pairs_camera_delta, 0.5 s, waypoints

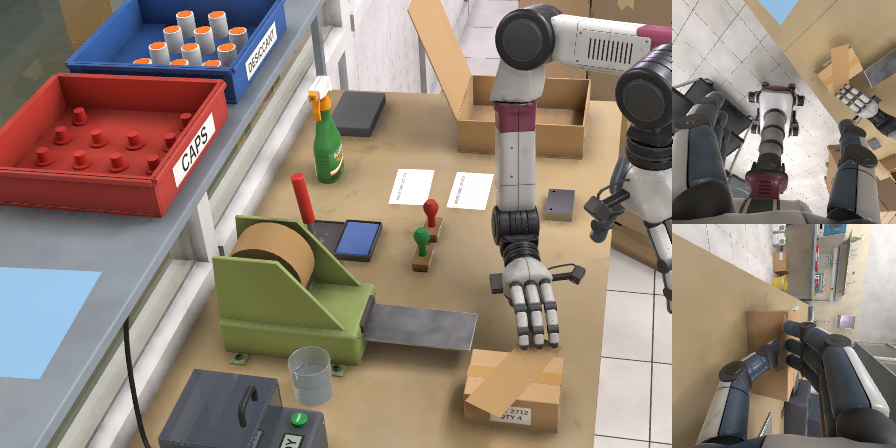R 314 184 1615, 4 78 -62, -9 -61 -78, 0, tips 0 -8 145, 23 8 146, 0 8 147, -23 8 146. L 361 44 1218, 10 81 58, -50 -47 73, 126, tips 0 76 145, 23 -74 147, 0 -74 147, -23 -74 147. Camera 1187, -10 -81 -58

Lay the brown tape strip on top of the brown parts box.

R: position x=+1 y=-1 z=+4 rotation rx=+0.1 ry=+0.0 rz=+0.0 grip=+20 thumb thumb_x=+0 thumb_y=-14 thumb_z=+0 index index_x=+0 index_y=+14 index_z=+0 middle middle_x=+0 middle_y=+14 middle_z=-1 ring ring_x=+0 ring_y=+14 ring_z=+0 | L: position x=+0 y=+1 z=+0
